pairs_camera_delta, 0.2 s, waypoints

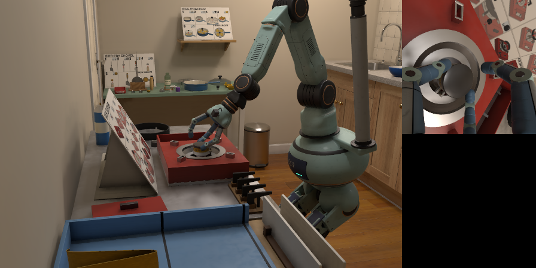R -10 22 1390, -67 73 11, -49 -55 68, 57, tips 0 -40 147, 26 15 145, -34 22 147. Base. Camera 535, 0 -96 -29

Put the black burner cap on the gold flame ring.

position x=+0 y=+1 z=+0 grip=+18 thumb thumb_x=+0 thumb_y=-7 thumb_z=+0 index index_x=+12 index_y=+7 index_z=+1 middle middle_x=-5 middle_y=+1 middle_z=+0 | base forward=+0 left=+0 turn_left=+0.0
